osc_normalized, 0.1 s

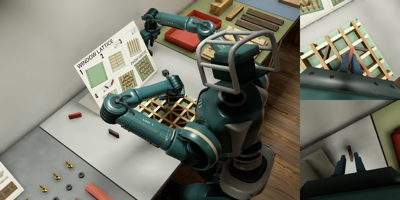R 660 -322 59, 13 -3 -99, -23 -97 0, 26. L 327 -38 77, 31 -32 -90, -72 -70 0, 9. Base. Camera -211 802 1161, 41 -53 -74, -80 -60 -1

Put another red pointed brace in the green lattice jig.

[0.000, 0.000, 0.000, 0.000, 0.000, 0.000, 0.53, -0.002, 0.001, -0.012, 0.000, 0.000, 0.000, 1.00, 0.000, 0.000, 0.000]
